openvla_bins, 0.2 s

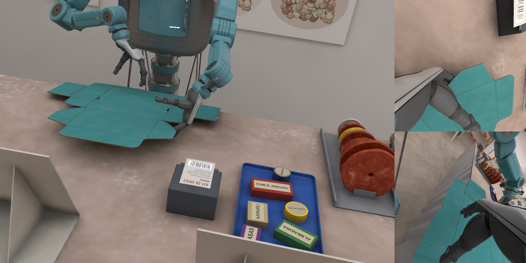R -249 -200 1703, -27 90 35, 88 38 -29, 96, tips 15 -12 123, 21 106 124, 4 106 126. L -109 -41 1389, -95 18 -26, -6 -91 -40, 96, tips 15 12 123, 21 -106 124, 4 -106 125. Base. Camera 747, 12 -86 -50

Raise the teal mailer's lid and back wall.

136 141 106 101 116 127 255 128 128 128 128 128 128 128 128 128 128 128 128 128 128 128 255 128 128 128 128 128 128 128 128 128 128 128 128
